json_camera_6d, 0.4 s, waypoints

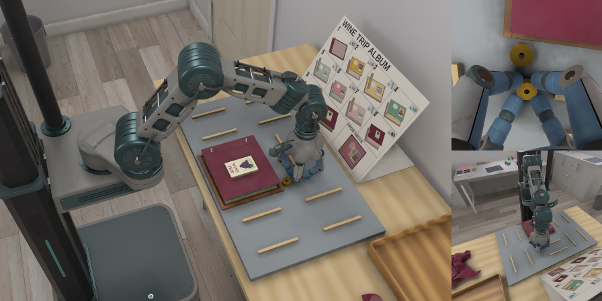R 206 61 1386, 0 67 75, 28 -72 64, 21, tips 0 -20 158, 20 0 158, 0 20 158, -20 0 158. Base. Camera 1111, 0 -67 -74
{"arm": {"position": [0.206, 0.061, 1.386], "rotation": [-0.961, -0.204, 0.189, 0.278, -0.718, 0.638], "gripper": 0.021, "thumb": [0.000, -0.020, 0.158], "index": [0.020, 0.000, 0.158], "middle": [0.000, 0.020, 0.158], "ring": [-0.020, 0.000, 0.158]}, "base": [0.000, 0.000, 0.000]}

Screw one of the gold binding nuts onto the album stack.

{"arm": {"position": [0.206, 0.062, 1.388], "rotation": [-0.961, -0.206, 0.186, 0.277, -0.719, 0.638], "gripper": 0.003, "thumb": [0.000, -0.006, 0.150], "index": [-0.003, 0.000, 0.145], "middle": [0.000, -0.002, 0.145], "ring": [0.003, 0.000, 0.145]}, "base": [0.000, 0.000, 0.001]}
